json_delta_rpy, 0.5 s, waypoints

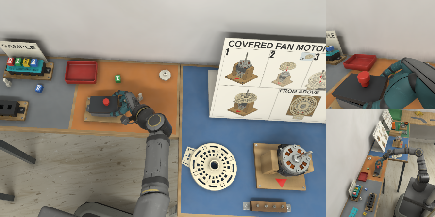R 543 52 58, -19 75 -64, 97 25 1, 34, tips 12 8 105, 13 72 105, 5 37 55. Base. Camera 227 -179 959, 36 7 -93, 29 -96 4

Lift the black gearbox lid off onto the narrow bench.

{"arm": {"position": {"x": -16.2, "y": 61.1, "z": 46.0}, "grip": 0.24, "thumb": {"thumb_x": 1.5, "thumb_y": 23.3, "thumb_z": -3.1}, "index": {"index_x": 1.7, "index_y": -23.1, "index_z": -3.2}, "middle": {"middle_x": 0.0, "middle_y": 1.0, "middle_z": -2.0}}, "base": {"forward": 0.0, "left": 0.1, "turn_left": 0.0}}
